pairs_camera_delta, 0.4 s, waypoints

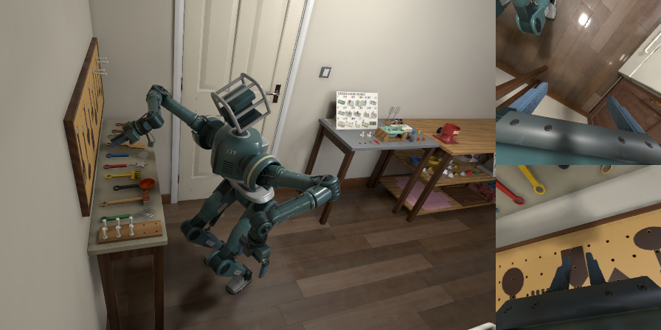R -583 -97 1294, -88 46 6, 24 57 -79, 28. L 11 367 1111, -15 83 54, 64 50 -58, 110. Base. Camera 961, 15 -83 -54

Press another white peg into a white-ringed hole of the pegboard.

R: position x=+54 y=+127 z=-63 rotation rx=+5.2 ry=+10.0 rz=-16.2 | L: position x=+0 y=+0 z=-1 rotation rx=+0.0 ry=+0.0 rz=+0.0 | base forward=+0 left=+0 turn_left=+0.0
